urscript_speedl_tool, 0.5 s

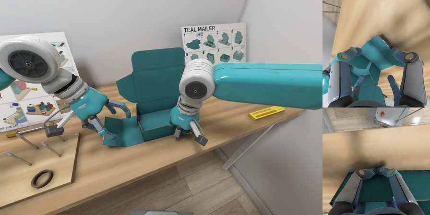R 64 336 239, -5 99 11, -87 -10 48, 1, tips 0 -7 123, 8 0 123, 0 7 123, -7 0 122. L -147 276 227, 35 93 10, -89 36 -28, 86, tips 0 50 123, 50 0 123, 0 -50 123, -50 0 123. Base. Head 1 43. Camera 1169, 0 68 73, 100 0 0

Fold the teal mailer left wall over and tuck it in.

speedl(in_tool([0.000, 0.000, 0.000, 0.00, 0.00, 0.00]), a=5) # right
rq_move(255) # right
set_thumb([0.000, 0.000, 0.000]) # right
set_index([0.000, 0.000, 0.000]) # right
set_middle([0.000, 0.000, 0.000]) # right
set_ring([0.000, 0.000, 0.000]) # right
speedl(in_tool([0.000, -0.040, 0.060, 0.19, 0.00, 0.00]), a=5) # left
rq_move(80) # left
set_thumb([0.000, 0.000, 0.000]) # left
set_index([0.000, 0.000, 0.000]) # left
set_middle([0.000, 0.000, 0.000]) # left
set_ring([0.000, 0.000, 0.000]) # left
set_base([0.000, 0.000, 0.000])
set_head([0.00, 0.00])
